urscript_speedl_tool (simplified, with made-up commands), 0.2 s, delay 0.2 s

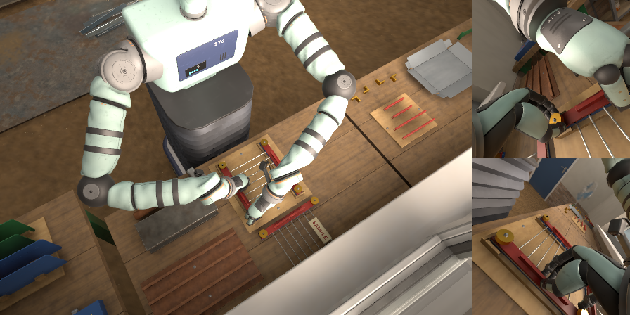R 6 969 347, 1 100 1, 86 -1 52, 1, tips 13 31 104, 20 44 105, 4 44 105. L 58 967 260, 0 100 0, 69 0 73, 16, tips 18 -25 104, 20 -54 105, 5 -53 104. Base. Camera 1001, 0 90 43, 100 0 0

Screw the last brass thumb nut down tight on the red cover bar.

right: speedl(in_tool([0.000, 0.000, 0.000, 0.00, 0.00, 0.00]), a=5)
right: rq_move(255)
right: set_thumb([0.000, 0.000, 0.000])
right: set_index([0.000, 0.000, 0.000])
right: set_middle([0.000, 0.000, 0.000])
left: speedl(in_tool([0.000, 0.000, 0.000, 0.00, 0.00, 0.00]), a=5)
left: rq_move(254)
left: set_thumb([0.000, -0.008, -0.008])
left: set_index([0.001, 0.007, -0.003])
left: set_middle([0.000, 0.000, 0.000])
set_base([0.000, 0.000, 0.00])
